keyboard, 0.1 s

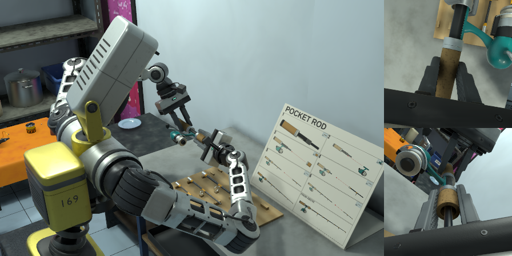R 1 766 1460, -54 -1 84, 46 -84 29, 26. L -50 762 1538, 41 89 -19, -81 26 -52, 25. Base. Camera 936, -1 45 89, 100 3 0

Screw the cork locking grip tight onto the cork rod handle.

R> k6 j10 x7 L> x24
